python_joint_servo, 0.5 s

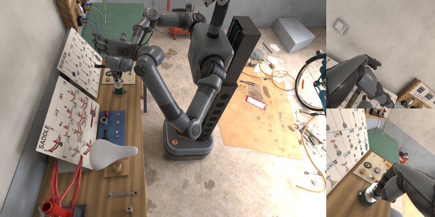R joints 102 18 -97 74 96 -105 166, 591 7 946, 8 1 -100, -6 -100 -2, 2, tips 12 37 122, 23 40 117, 6 72 126, -13 55 121. L joints 32 58 15 115 -105 57 -96, 548 172 1320, 39 -91 -16, -92 -38 -8, 96, tips 17 13 122, 29 -106 123, 6 -107 125, -18 -107 121. Torso joints 618. Base. Camera 404 876 1754, -9 -60 -79, -100 6 7
right.servo_j([1.779, 0.314, -1.692, 1.289, 1.675, -1.825, 2.904])
right.gripper.move(0.002)
right.move_thumb(0.012, 0.037, 0.122)
right.move_index(0.023, 0.040, 0.117)
right.move_middle(0.006, 0.072, 0.126)
right.move_ring(-0.013, 0.055, 0.121)
left.servo_j([0.554, 1.018, 0.258, 2.002, -1.830, 0.993, -1.674])
left.gripper.move(0.096)
left.move_thumb(0.017, 0.013, 0.122)
left.move_index(0.029, -0.106, 0.123)
left.move_middle(0.006, -0.107, 0.125)
left.move_ring(-0.018, -0.107, 0.121)
torso.move(0.618)
base.move(0.000, 0.000, 0.000)

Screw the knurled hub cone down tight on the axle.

right.servo_j([1.795, 0.305, -1.714, 1.259, 1.730, -1.826, 2.942])
right.gripper.move(0.000)
right.move_thumb(0.024, 0.068, 0.107)
right.move_index(0.023, 0.038, 0.117)
right.move_middle(0.006, 0.054, 0.120)
right.move_ring(-0.013, 0.054, 0.121)
left.servo_j([0.558, 1.019, 0.254, 2.006, -1.835, 0.993, -1.667])
